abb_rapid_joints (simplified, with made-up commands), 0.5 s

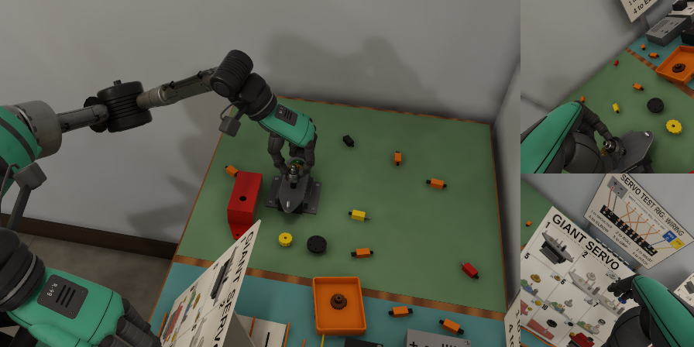R joints 120 38 -54 114 -103 115 -114, 486 -104 1053, 0 0 -100, 100 0 0, 96, tips 15 -12 123, 21 106 124, 4 106 125, -13 107 122, -28 104 102. L joints 67 57 -18 101 56 -89 20, 619 364 894, 5 0 -100, -100 -1 -5, 9, tips 15 -30 124, 15 -62 125, 7 -45 64, -10 -42 58, -21 -42 52. Torso joints 97. Base. Camera 727 -357 1645, -16 67 -72, 98 22 -1
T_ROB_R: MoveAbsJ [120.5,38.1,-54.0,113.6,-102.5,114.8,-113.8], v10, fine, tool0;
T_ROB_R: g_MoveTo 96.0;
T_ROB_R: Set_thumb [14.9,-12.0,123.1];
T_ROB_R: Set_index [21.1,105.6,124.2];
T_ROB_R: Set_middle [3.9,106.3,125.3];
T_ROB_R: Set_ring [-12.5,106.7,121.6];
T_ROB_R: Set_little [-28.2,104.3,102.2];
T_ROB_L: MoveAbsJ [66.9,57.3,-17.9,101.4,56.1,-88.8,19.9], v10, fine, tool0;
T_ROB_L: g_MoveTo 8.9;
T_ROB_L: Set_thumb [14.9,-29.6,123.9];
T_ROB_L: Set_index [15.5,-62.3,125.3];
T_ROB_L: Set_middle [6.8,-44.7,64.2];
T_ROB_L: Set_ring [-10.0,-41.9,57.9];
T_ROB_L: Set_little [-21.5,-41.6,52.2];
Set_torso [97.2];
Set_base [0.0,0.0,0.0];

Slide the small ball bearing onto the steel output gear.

T_ROB_L: MoveAbsJ [66.8,57.4,-17.9,101.5,56.1,-88.8,19.9], v10, fine, tool0;
T_ROB_L: g_MoveTo 15.3;
T_ROB_L: Set_thumb [14.7,-25.2,124.0];
T_ROB_L: Set_index [15.4,-66.0,125.6];
T_ROB_L: Set_middle [6.8,-44.8,64.1];
T_ROB_L: Set_ring [-10.0,-42.0,57.8];
T_ROB_L: Set_little [-21.1,-41.6,52.1];
